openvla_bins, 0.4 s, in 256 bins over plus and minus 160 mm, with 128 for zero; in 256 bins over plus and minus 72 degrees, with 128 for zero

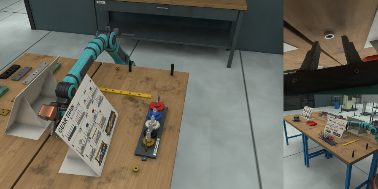R -429 200 1300, -17 98 -5, 96 16 -21, 44. Base. Camera 1818, 0 -80 -60

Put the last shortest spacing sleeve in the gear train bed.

127 134 133 128 128 128 101 128 128 128
